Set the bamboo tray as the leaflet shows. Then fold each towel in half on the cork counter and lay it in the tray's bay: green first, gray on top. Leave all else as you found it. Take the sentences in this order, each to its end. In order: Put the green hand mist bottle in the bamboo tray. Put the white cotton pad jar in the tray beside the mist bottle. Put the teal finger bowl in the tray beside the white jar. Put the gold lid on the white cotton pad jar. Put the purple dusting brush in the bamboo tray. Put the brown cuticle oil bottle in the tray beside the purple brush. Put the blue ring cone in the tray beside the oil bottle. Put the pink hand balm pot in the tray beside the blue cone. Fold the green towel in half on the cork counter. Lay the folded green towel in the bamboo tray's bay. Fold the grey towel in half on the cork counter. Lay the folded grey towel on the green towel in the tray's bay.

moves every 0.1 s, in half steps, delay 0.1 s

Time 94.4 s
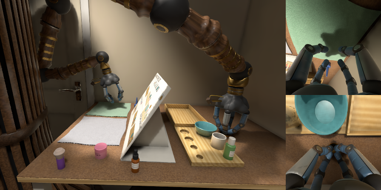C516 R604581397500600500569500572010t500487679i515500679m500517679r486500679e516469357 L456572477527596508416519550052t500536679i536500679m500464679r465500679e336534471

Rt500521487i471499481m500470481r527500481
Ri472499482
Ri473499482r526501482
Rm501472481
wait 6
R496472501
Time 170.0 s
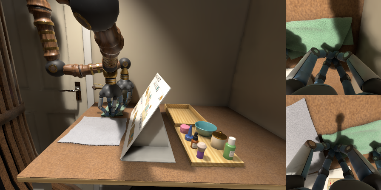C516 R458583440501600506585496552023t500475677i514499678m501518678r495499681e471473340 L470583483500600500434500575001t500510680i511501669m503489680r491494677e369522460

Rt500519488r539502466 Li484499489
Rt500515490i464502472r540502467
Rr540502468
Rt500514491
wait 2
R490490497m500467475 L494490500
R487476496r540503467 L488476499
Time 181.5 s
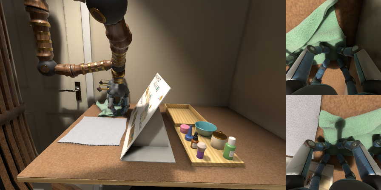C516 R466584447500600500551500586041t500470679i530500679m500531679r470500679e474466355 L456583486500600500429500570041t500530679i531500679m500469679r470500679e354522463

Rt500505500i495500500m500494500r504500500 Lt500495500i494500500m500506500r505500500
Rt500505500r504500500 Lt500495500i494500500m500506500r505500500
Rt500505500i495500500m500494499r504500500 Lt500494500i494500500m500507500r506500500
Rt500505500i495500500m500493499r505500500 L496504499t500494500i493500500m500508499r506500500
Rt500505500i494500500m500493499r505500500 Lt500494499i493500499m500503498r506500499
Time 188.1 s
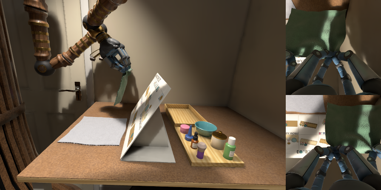C516 R475518443560580501556457571001t500490679i511500677m501511678r488505678e486434358 L475518483560580500443542570010t500511678i514498678m502481677r489497678e349522464

hold
hold
hold
hold
hold
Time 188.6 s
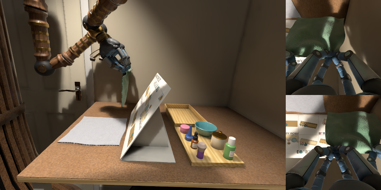C516 R475518443560580501556457571001t500490679i511500677m501511678r488505678e486434358 L475518483560580500443542570010t500510678i514498678m502481677r489497678e349522464

hold
hold
hold
hold
hold
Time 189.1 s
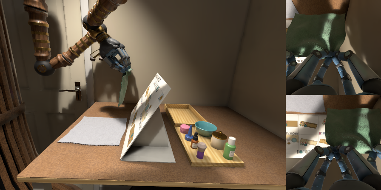C516 R475518443560580501556457571001t500490679i511500677m501511678r488505678e486434358 L475518483560580500443542570010t500510678i514498678m502481677r489497678e349522464

hold
hold
hold
hold
hold
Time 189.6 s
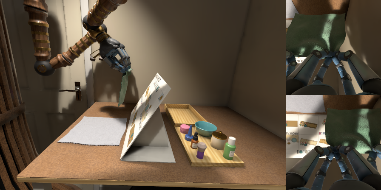C516 R475518443560580501556457571001t500490679i511500677m501511678r488505678e486434358 L475518483560580500443542570010t500510678i514498678m502481677r489497678e349522464

hold
hold
hold
hold
hold
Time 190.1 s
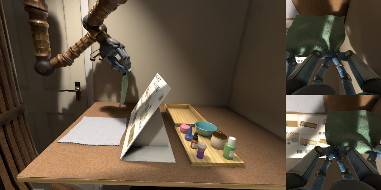C516 R475518443560580501556457571001t500490679i511500677m501511678r488505678e486434358 L475518483560580500443542570010t500510678i514498678m502481677r489497678e349522464

hold
hold
hold
hold
hold
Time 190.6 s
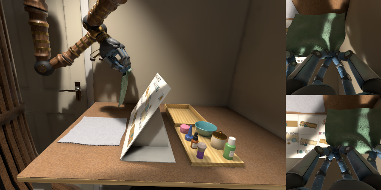C516 R475518443560580501556457571001t500490679i511500677m501511678r488505678e486434358 L475518483560580500443542570010t500510678i514498678m502481677r489497678e349522464

hold
hold
hold
hold
hold
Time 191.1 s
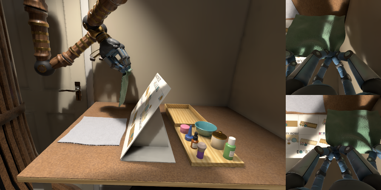C516 R475518443560580501556457571001t500490679i511500677m501511678r488505678e486434358 L475518483560580500443542570010t500510678i514498678m502481677r489497678e349522464

hold
hold
hold
hold
hold
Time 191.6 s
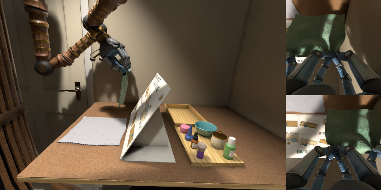C516 R475518443560580501556457571001t500490679i511500677m501511678r488505678e486434358 L475518483560580500443542570010t500510678i514498678m502481677r489497678e349522464

hold
hold
hold
hold
hold
hold
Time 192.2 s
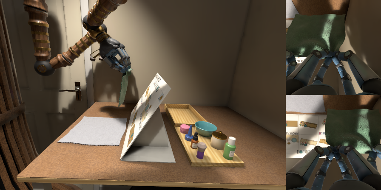C516 R475518443560580501556457571001t500490679i511500677m501511678r488505678e486434358 L475518483560580500443542570010t500510678i514498678m502481677r489497678e349522464

hold
hold
hold
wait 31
R512510495 L511508499
R526522495 L525522499
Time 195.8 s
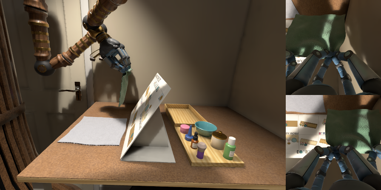C516 R476519443560580500556457571001t500490679i511500677m501511678r488505678e486435358 L476519483560580500443542570010t500510678i514498678m502481677r489497678e350522464

R533532495499500502500e502502484 L532530498
R530536496501500504500 L530534498501498502500
R514542496501500504500 L513540499501498504500
R493546496500500506500 L496544499501500504500
R478544496500500506500 L477544500500500506500
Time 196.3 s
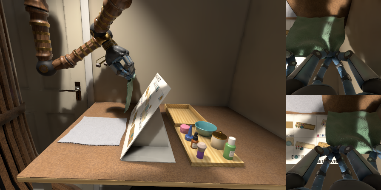C516 R481530443557582500558460571001t500490679i511500677m501511678r488505678e485439355 L481530483557582500441540570010t500510678i514498678m502481677r489497678e351522463

R466544497500500506500e493526504 L465542501500500506500
R459544497500500508500e492524508 L458542501500500506500r537503470
R455546498500500508500 L454546500500500508500
R453548497500500508500 L452546499500498508500
R451548497500500508500 L451546499502498509500
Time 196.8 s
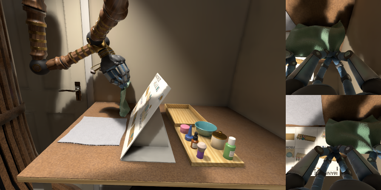C516 R472541443552585500560463571001t500490679i511500677m501511678r488505678e483445357 L472541483552586500439537570010t500510678i514498678m502481677r489497678e341521465

R452546495502500509500 L451546499502500509500
R452546495501500511500e486530504 L452546499500500508500e458490515
R454546495499500510500e488526507 L454544500500500508500
R455546498499500510500e486530506 L456544500501500511500
R457546498501500511500 L456546500501500511500
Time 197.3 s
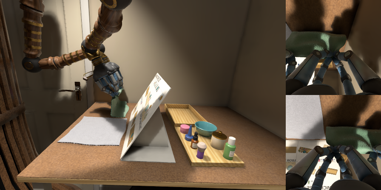C516 R459554443545589500563469571001t500490679i511500677m501511678r488505678e479455359 L459554482545589500436532570010t500510678i514498679m502481677r489497678e328518468

R457546496501500511500 L456546500501500511500
R464538496500500508500 L461536499500498508500
R470530496500500506500 L469528500500498506500
R483516495 L484516500
hold
